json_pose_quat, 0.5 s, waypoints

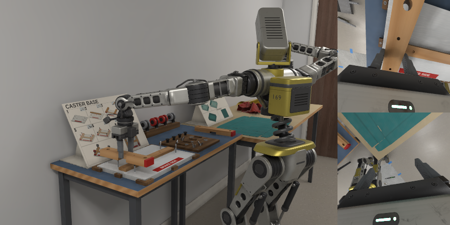R 292 -408 319, 0 0 -100, 0 -100 0, 110. L 168 702 86, 0 0 -100, 38 -92 0, 48. Base. Camera -991 1247 506, 82 -53 -19, -54 -84 0
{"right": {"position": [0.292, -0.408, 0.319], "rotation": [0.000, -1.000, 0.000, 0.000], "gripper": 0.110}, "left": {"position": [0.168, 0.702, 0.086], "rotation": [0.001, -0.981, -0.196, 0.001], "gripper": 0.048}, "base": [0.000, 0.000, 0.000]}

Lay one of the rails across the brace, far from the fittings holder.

{"left": {"position": [0.168, 0.701, 0.052], "rotation": [0.001, -0.980, -0.198, -0.001], "gripper": 0.037}}
